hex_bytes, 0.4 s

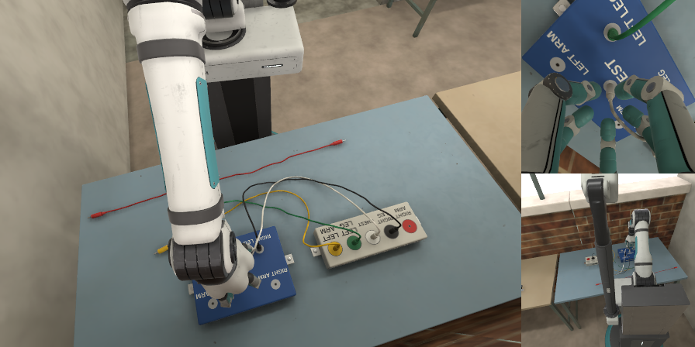R -89 588 64, 0 100 -1, 97 0 23, 35, tips 0 -26 146, 24 -8 146, 15 20 147, -15 21 147, -24 -8 146. Base. Camera 1522, -5 89 46, 100 5 0

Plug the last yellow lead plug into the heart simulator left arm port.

824788782800800800C60800800800800800800800800800800800800800800800800800800
